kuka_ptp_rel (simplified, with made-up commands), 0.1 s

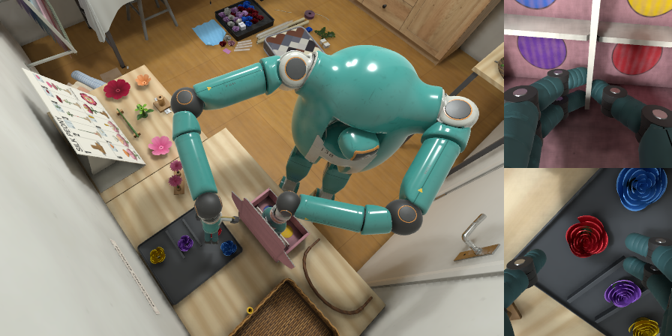R joints 66 69 -66 94 85 -79 22, 472 -325 81, 0 0 -100, 95 30 0, 69, tips 0 -46 146, 12 40 147, -12 40 146. L joints 89 9 -85 78 70 -69 -31, 420 -156 47, 18 -15 -97, 52 85 -3, 0, tips 0 9 145, 12 -6 147, -12 -7 146. Torso joints 483. Base. Camera 674 -187 1050, -43 -8 -90, -32 94 7

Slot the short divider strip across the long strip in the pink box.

R: GRIP(66.0)
R: SET_thumb({thumb_x 0.0, thumb_y 2.8, thumb_z 0.0})
R: SET_index({index_x 0.0, index_y -1.7, index_z 0.0})
R: SET_middle({middle_x 0.0, middle_y -1.7, middle_z 0.0})
L: PTP_REL {A1 -0.34, A2 -0.22, A3 -0.24, A4 -0.37, A5 -0.27, A6 0.31, A7 -0.09}
